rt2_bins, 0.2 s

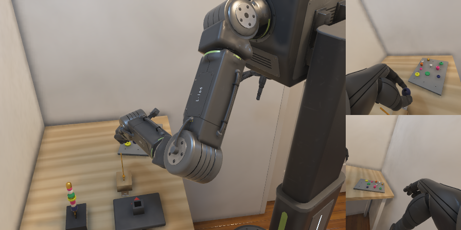R 279 -142 206, 19 48 -86, 91 25 34, 81, tips 13 -10 103, 18 89 104, 3 90 105, -11 90 102, -24 88 86. L 348 318 155, 8 -39 -92, -98 -20 0, 7, tips 13 -25 104, 13 -53 105, 6 -37 54, -8 -35 49, -18 -35 44. Base. Camera -451 785 882, 65 -51 -57, -62 -78 -1

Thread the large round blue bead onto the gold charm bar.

0 128 128 128 128 128 128 0 128 128 128 128 128 128 128 128 128 128 128 128 128 128 128 124 156 133 128 128 128 255 128 128 128 128 128 128 128 128 128 128 128 128 128 128 128 128 128 128
